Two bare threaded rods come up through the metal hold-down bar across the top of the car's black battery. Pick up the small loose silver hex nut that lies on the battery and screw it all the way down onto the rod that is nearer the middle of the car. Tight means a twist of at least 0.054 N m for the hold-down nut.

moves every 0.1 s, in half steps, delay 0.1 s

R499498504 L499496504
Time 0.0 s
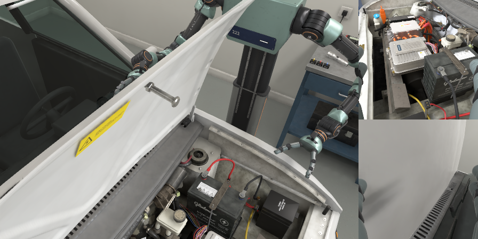C544 R468689473499507400403474499126t500425646i512574647m488574647e508713595 L625741445426529439437505578126t500575645i512426647m488426647e715681530

hold
L502498502
hold
hold
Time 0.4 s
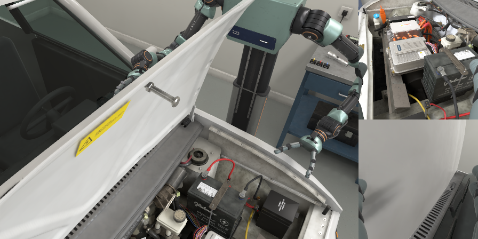C544 R468689473499507400403474499126t500425646i512574647m488574647e508713595 L625741445426530439437505578126t500575645i512426647m488426647e715681529

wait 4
R500496502 L497496504t500499500i500501500m500501500
R497484504500502500500 L486492500499500496500t500491500i500509500m500509500
R492466503500504500500 L469488493497502490500t500488500i500512500m500512500
R485448504500508500500 L451480489498506484500t500489500i500511500m500511500
R482434501500510500500 L439474487501508478500t500491500i500511500m500511500
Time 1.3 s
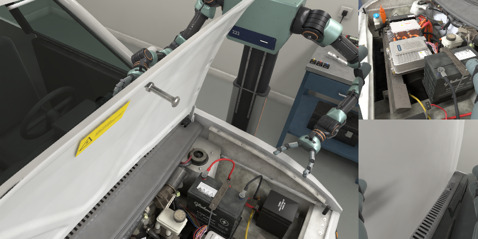C544 R467686473497507400404474501126t500425646i512574647m488574647e507712595 L622740444427532439438507578117t500568646i512434647m488434647e714683529

R480426501500510500500 L437470487501510476500t500493500i500511500m500511500
R480428501498508500500 L441468491501510478500t500494500i500511500m500511500
R482426499498508500500 L445466492501512478500t500494500i500511500m500511500
R482428499500510500500 L451466493501514480500t500494499i500511497m500511497
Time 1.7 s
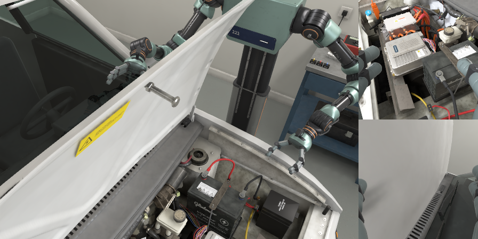C544 R463671473491507401404474507126t500425646i512574647m488574647e502708591 L609734441430544444445517582094t500558646i512447647m488447647e708691526

R482426499500510500500 L452464493501516480500t500493499i500511493m500511493
R482426497500508500500 L452464493501516480500t500492500i500512488m500512488
R482426495500508500500 L453464491503516480500t500491498i500513486m500513486
R482428495500508500500 L455464491503516480500t500491495i500511490m500511490
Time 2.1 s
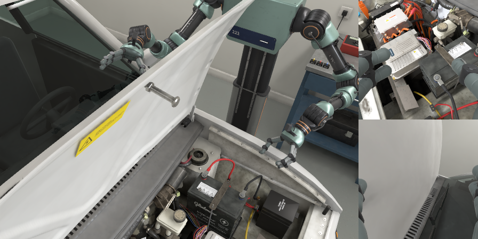C544 R458654472484507402405474514126t500425646i512574647m488574647e497700581 L597727439432556453459524588069t500549645i512463638m488463638e692703520

R482428495500508500500 L457462492503518480500t500491492i500511495m500511495
R482426495500508500500 L455460489503520478500t500490488i500510498m500510498
R483428493500508500500 L453462487503522478500t500489488i500506499m500506499
R483428493500508500500 L449460487503522478500t500490492i500505500m500505500
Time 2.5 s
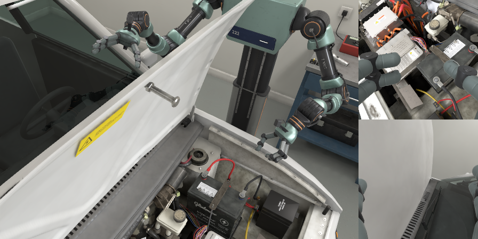C544 R454641470478507403405474519126t500425646i512574647m488574647e495694575 L588720436435566462474527593047t500538638i512474631m488474631e678709513

R483426493500508502500 L442456483503524478500t500493496i500505500m500505500
R483428493500508502500 L436454481503524476500t500494499
R483426491498508500500 L432452478506526475500t500495500
R483428491498508500500 L428452478506526473500t500495500i500500499m500500499
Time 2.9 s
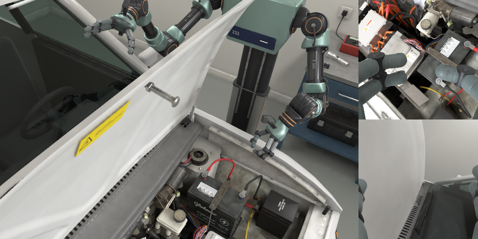C544 R450624468472507404407473525126t500425646i512574647m488574647e492681564 L574710432442578477498527596029t500527629i512481631m488481631e643707499

R485426492500508500500 L425454477504524472500t500494498i500503498m500503498
R485426492500506500500 L425454477502522474500t500497500i500501500m500501500
R485424492500506500500 L428456480502522474500t500497499i500503500m500503500
R487428492500508500500 L434460482501520476500t500491496i500507497m500507497
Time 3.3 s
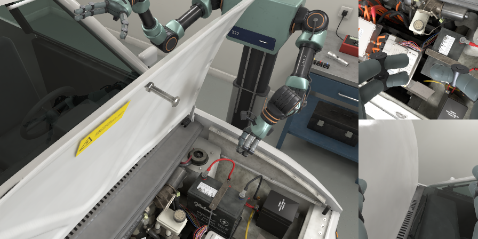C544 R445608465467507406408474530126t500425646i512574647m488574647e491667557 L558701426455589490521522595022t500521629i512483630m488483630e616690490

R489426492500508500500 L439460489499518476500t500498500i500501500m500501500
R487430490500506500500 L448460497499516476500t500500501i500497501m500497501
R489440492500504502500 L453458503497516475500t500503503
R495458495498504502500 L458458508497516475500
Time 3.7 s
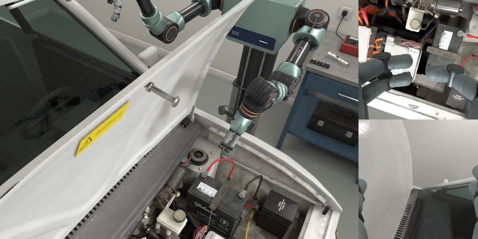C544 R442594462463507407410474534126t500425646i512574647m488574647e492653552 L545693424472596496537515592018t500518628i512484630m488484630e601669487

R498478500 L465460515496516475500
L471462518495516477500
R503496505500500500500 L479470519495512481500
L490476517496508487500
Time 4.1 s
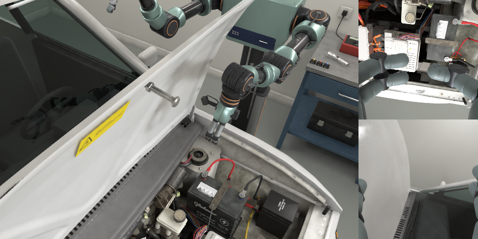C544 R441590461462507408410474535126t500425646i512574647m488574647e492651551 L538686426488599496549510587021t500519630i512482630m488482630e594654487

L498488512497504493500
R504498501
hold
hold
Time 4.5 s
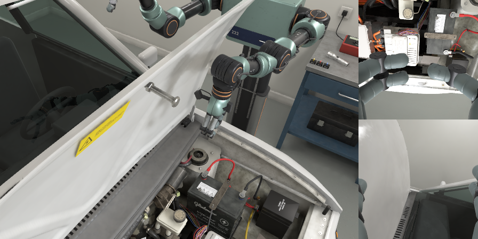C544 R441590462462507408410474535126t500425646i512574647m488574647e492651551 L536683428494600494553509584021t500519630i512482630m488482630e592647489

hold
L505498505
R505496505
R507496507
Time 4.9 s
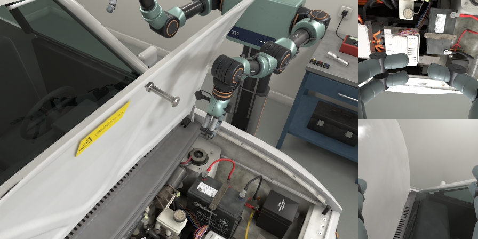C544 R441590462462507408410474535126t500425646i512574647m488574647e492651551 L536683428494600494553509584021t500519630i512482630m488482630e592647489

hold
hold
hold
L505500505
R504504503e502502498 L505506505e500494498
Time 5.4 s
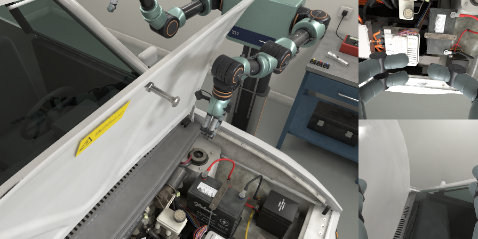C544 R441590462462507408410474535126t500425646i512574647m488574647e492651551 L536683428494600494553509584021t500519630i512482630m488482630e592647489

R504512503e502512498 L505514505e500502498
R504522503e502522498 L505524505e500512498
R504530503e502530498 L505532505e500522498
R504538501e502536498 L505538505e500530498
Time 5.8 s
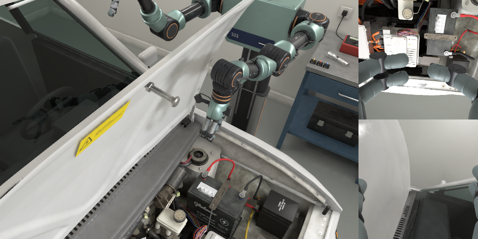C544 R441594462462507408410474535126t500425646i512574647m488574647e492654551 L536688428494600494553508584021t500519630i512482630m488482630e592650489

R502542500e500540500 L505542505e500534498
R504540503e500538500 L505540505e500532498
R503532505e500532498 L507532505e500524498
R503528505e500530498 L505530505e500522498
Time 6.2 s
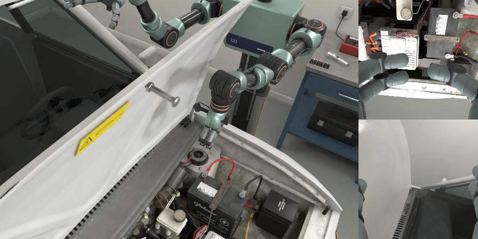C544 R441603462462507408410474535126t500425646i512574647m488574647e492663552 L536697428494600494553508584021t500519630i512482630m488482630e592659489

R504536503e502536498 L505536505e500528498
R504540501e502538498 L505540505e500530498
R504534501e502534498 L505536505e500528498
R504530503e502530498 L505532505e500524498
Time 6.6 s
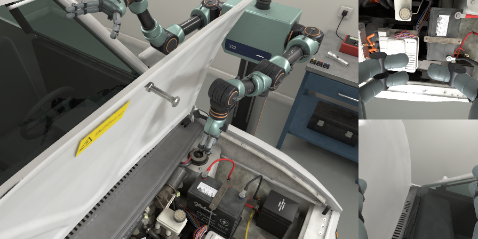C544 R441612462462507408410474535126t500425646i512574647m488574647e492673552 L536706428494600494553509584021t500519630i512482630m488482630e592669489

R504532503e502532498 L505532505e500524498
R504534503e502534498 L505532505e500526498
R504536503e502536498 L505536505e500528498
R504534503e502534498 L505536505e500528498
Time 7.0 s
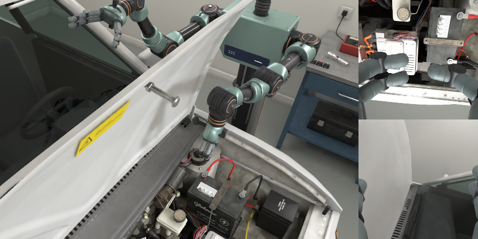C544 R441620462462507408410474535126t500425646i512574647m488574647e492681552 L536714428494600494553509584021t500519630i512482630m488482630e592676489

R504530503e502530498 L505532505e500524498
R504530503e502530498 L505530505e500524498
R504534503e500534498 L505534505e500528498
R504536503e502536498 L505538505e500530498
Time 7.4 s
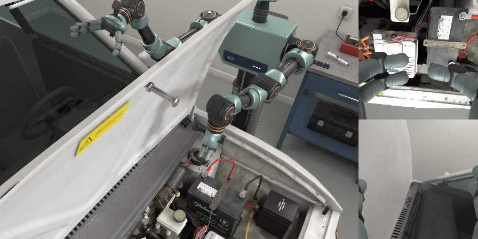C544 R441627462462507408410474535126t500425646i512574647m488574647e492689552 L536721428494600494553509584021t500519630i512482630m488482630e592684489

R504536503e502536498 L505538505e500528498
R504534503e502534498 L505536505e500526498
R504530503e502530498 L505532505e500524498
R504526503e500526498 L505526505e500522498
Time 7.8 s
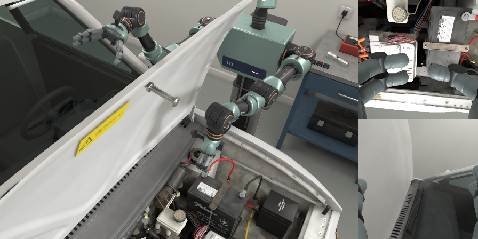C544 R441635462462507408410474535126t500425646i512574647m488574647e492696552 L536729428494600494553508584021t500519630i512482630m488482630e592692489

R504528503e500528498 L505526505e500522498
R504530503e503528496 L505528505e500522498
R502532500e501532496 L505534505e500524498
R502534500e502534498 L504536503e500526498
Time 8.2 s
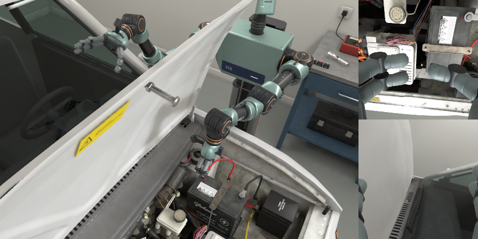C544 R441642462462507408410474535126t500425646i512574647m488574647e492703552 L536736428494600494553508584021t500519630i512482630m488482630e592699489

R504534503e500534498 L504536503e500526498
R504536503e500536498 L505536505e500530498
R504536503e500536498 L505536505e500530498
R504532503e500532498 L505532505e500528498
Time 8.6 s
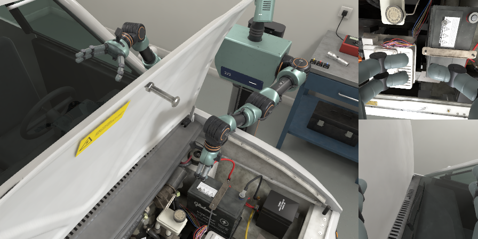C544 R441649462462507408410474535126t500425646i512574647m488574647e492709552 L536743428494600494553509584021t500519630i512482630m488482630e592705489

R504524503e501526496 L505526505e500520498
R504514503e501516496 L505518505e500510498
R504506503
hold
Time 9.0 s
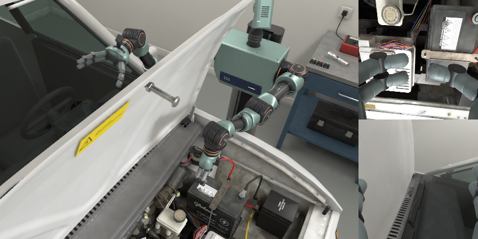C544 R441654462462507408410474535126t500425646i512574647m488574647e492716551 L536748428494600494553509584021t500519630i512482630m488482630e592712489

hold
hold
hold
R502500500 L504514513500502498500
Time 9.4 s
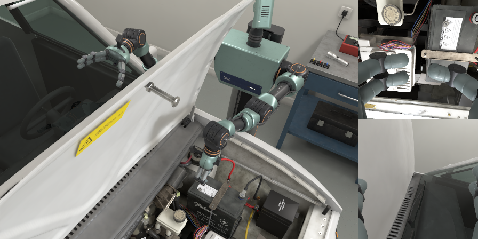C544 R441654462462507408410474535126t500425646i512574647m488574647e492716551 L536748428493600494553509584021t500519630i512482630m488482630e592712489

L504528525502504498500
L505546537502508498500
L506558543502510498500
L506566543503510496500
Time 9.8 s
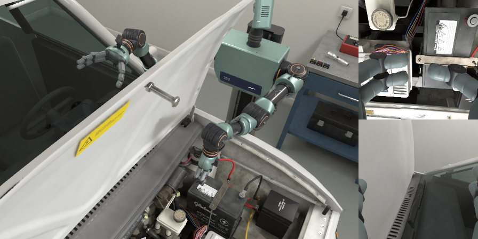C544 R441655462462507408410474535126t500425646i512574647m488574647e492716551 L537756433494600495557507582021t500519630i512482630m488482630e591721491

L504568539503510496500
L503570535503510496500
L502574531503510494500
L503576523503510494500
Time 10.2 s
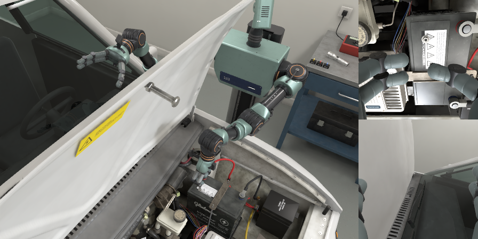C544 R441654462462507408410474535126t500425646i512574647m488574647e492716551 L537773442498600498564503577021t500519630i512482630m488482630e591739499

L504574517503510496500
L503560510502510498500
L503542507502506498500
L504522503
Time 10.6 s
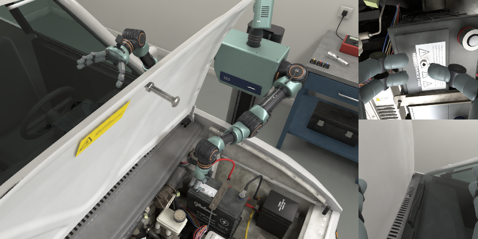C544 R441655462462507408410474535126t500425646i512574647m488574647e492716551 L537787444500600500568500573021t500519630i512482630m488482630e591743501

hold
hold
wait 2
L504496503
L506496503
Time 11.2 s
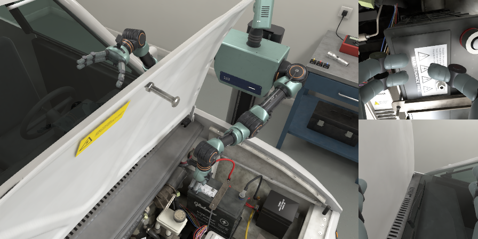C544 R441655462462507408410474535126t500425646i512574647m488574647e492716551 L537788444500600500568500573021t500519630i512482630m488482630e591743501

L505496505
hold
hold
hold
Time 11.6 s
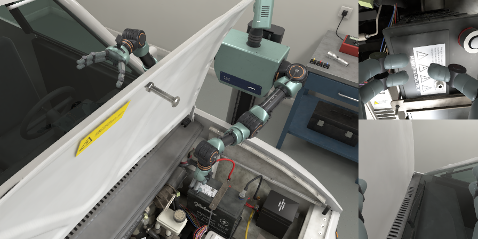C544 R441655462462507408410474535126t500425646i512574647m488574647e492716551 L537787444500600500568500573021t500519630i512482630m488482630e592744501

R504492503 L502494500
R504480503e500480498 L502480500e499480494
R504468503e502468498 L504468503e501466496
R504464503e502466498 L504464503e501460496
R504476503e502476498 L504476503e501470496
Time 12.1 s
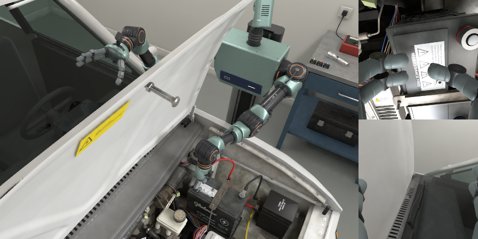C544 R441650462462507408410474535126t500425646i512574647m488574647e492710551 L537783444500600500568500573021t500519630i512482630m488482630e591739501

hold
hold
hold
hold
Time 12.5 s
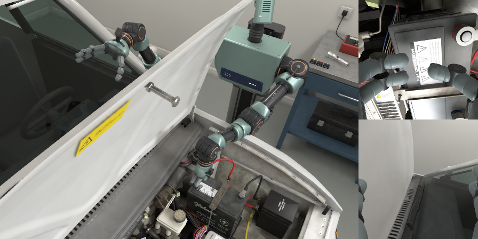C544 R441648462462507408410474535126t500425646i512574647m488574647e492710551 L537781444500600500568500573021t500519630i512482630m488482630e591738501

hold
L518500505500494500500
L530504504500488500500
L542508502500480500500
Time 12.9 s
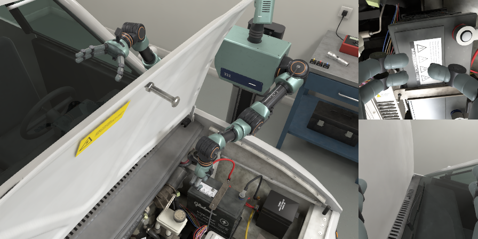C544 R441648462462507408410474535126t500425646i512574647m488574647e492710551 L539781445500600500566500575021t500519630i512482630m488482630e593741502

L546510501500472500500
L544512500500470500500
L536510501500470500500
L528510502500470500500
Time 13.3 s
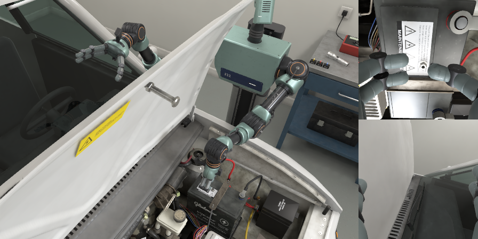C544 R441648462462507408410474535126t500425646i512574647m488574647e492710551 L548784444500600500550500587021t500519630i512482630m488482630e597748504

L522512501500470500500
L514510502500476500500
L506506501500482500500
L502500502500490500500
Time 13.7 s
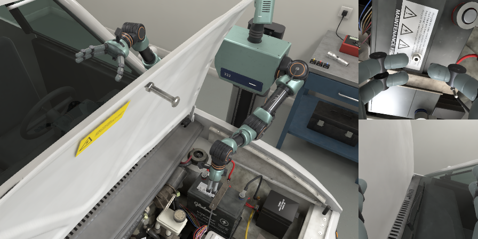C544 R441648462462507408410474535126t500425646i512574647m488574647e492710551 L551786444500600500532500595021t500519630i512482630m488482630e599751504

L502498502
hold
hold
L502504502t500498500
L502514502500498500500t500495498i500502499m500502499
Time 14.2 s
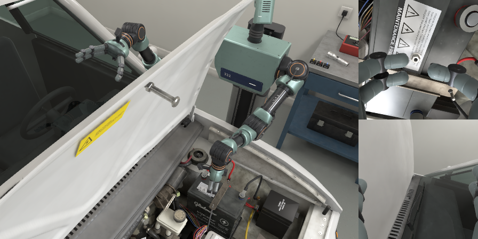C544 R441648462462507408410474535126t500425646i512574647m488574647e492710551 L551787444500600500529500596021t500519630i512482630m488482630e599751505

L502522502t500498500i500501500m500501500
L502520500500498500500t500496498i500503499m500503499
L502514500t500495497i500504498m500504498
L502508500t500494497i500505498m500505498
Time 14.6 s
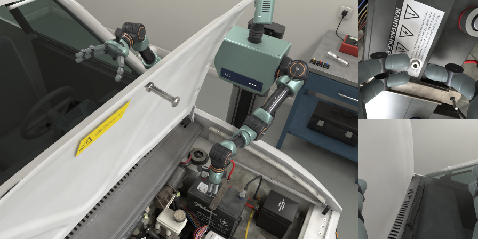C544 R441648462462507408410474535126t500425646i512574647m488574647e492710551 L551791444500600500528500596015t500515628i512483630m488483630e600752505

L504504503t500502502i500501501m500501501
L504502503t500502502i500500501m500500501
L502502502t500504503i500499502m500499502
L502504502t500502501m500499502
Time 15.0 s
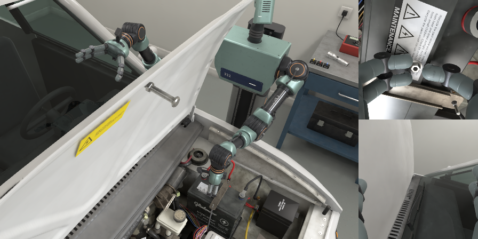C544 R441648462462507408410474535126t500425646i512574647m488574647e492710551 L551792444500600500528500596012t500514629i512486630m488486629e600752505

hold
Lm500499501
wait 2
Li500499500m500498501
Lt500495501i500504501m500504501
Lt500495500
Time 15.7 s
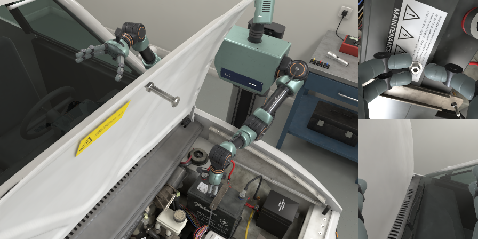C544 R441648462462507408410474535126t500425646i512574647m488574647e492710551 L551792444500600500528500596012t500515629i512486630m488486630e600752505

L504502501i500505500m500505500
Lt500496500i500505500m500505500
Lt500497500i500505500m500505500
Lt500499500i500505500m500505500
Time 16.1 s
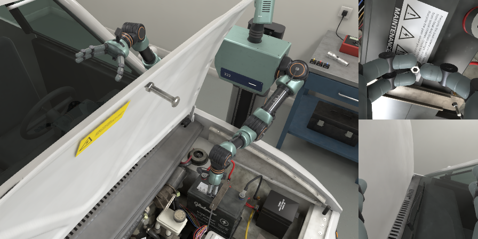C544 R441648462462507408410474535126t500425646i512574647m488574647e492710551 L551792444500600500528500596002t500510629i512491631m488491631e600752505

L504504503t500501500i500501500m500501500
Lt500500499i500500499m500500499
hold
Lt500498500i500501500m500501500
Lt500498500
hold
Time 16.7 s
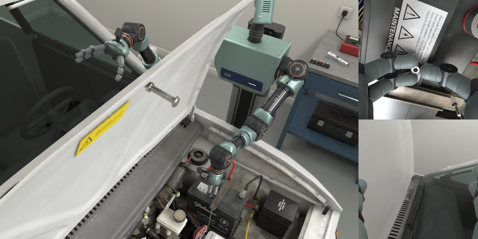C544 R441648462462507408410474535126t500425646i512574647m488574647e492710551 L551792444500600500528500596001t500510629i512492630m488492630e600752505

L502502502
L502498500
L502494502
L504490503
L502484502
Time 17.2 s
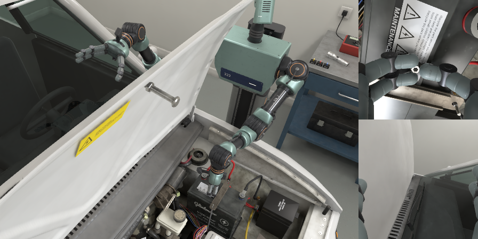C544 R441648462462507408410474535126t500425646i512574647m488574647e492710551 L551792444500600500528500596001t500510629i512492631m488492631e600752505

L502480502500496500500
L502478502500478502500
L502476500498456502500
L502474498498430502500
